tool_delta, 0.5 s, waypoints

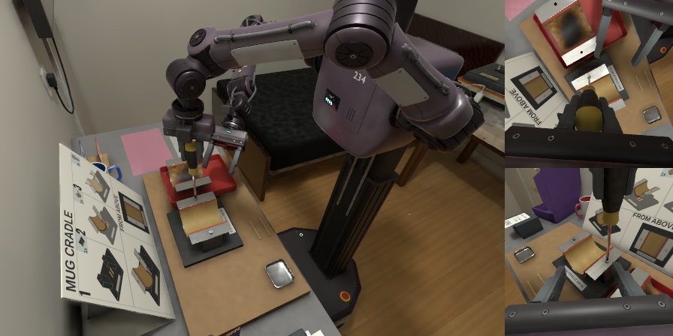R -56 566 623, -24 47 -85, -96 0 27, 70. L -117 479 561, 0 100 0, 99 0 -14, 29. Base. Camera 735, 5 67 74, 100 -8 0

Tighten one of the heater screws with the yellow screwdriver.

R500500500500500500500 L500500496500499475471 B500500500
